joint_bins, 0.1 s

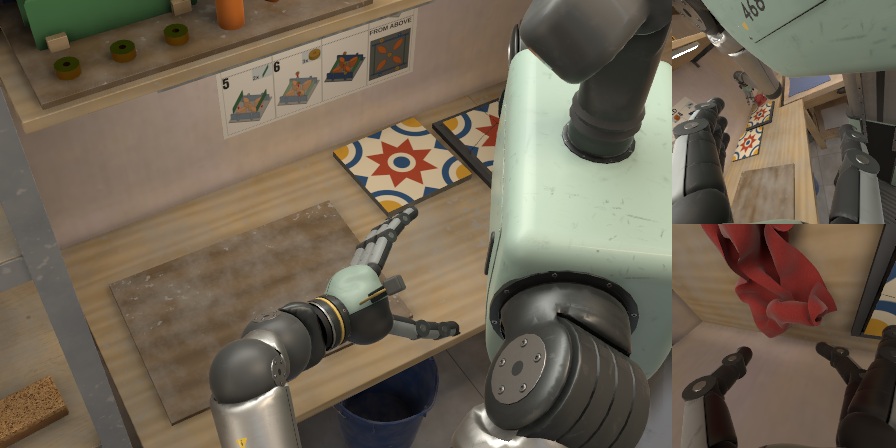R joints -11 20 102 85 -16 -72 -117, -63 -863 123, -13 -55 -83, 79 45 -42, 74, tips 0 -47 145, 23 103 129, 0 45 147, -23 103 129. L joints 35 38 -40 135 -71 32 107, 203 -27 371, -63 -74 -25, -53 64 -56, 126, tips 0 76 145, 23 -74 147, 0 -74 147, -23 -74 147. Torso joints 917. Camera 208 640 1190, 10 -66 -74, -99 -16 0

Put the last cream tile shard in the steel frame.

128 127 128 128 128 129 128 151 128 128 128 128 128 128 128 128 128 128 128 128 128 128 128 128 128 128 128 255 128 128 128 128 128 128 128 128 128 128 128 128 128
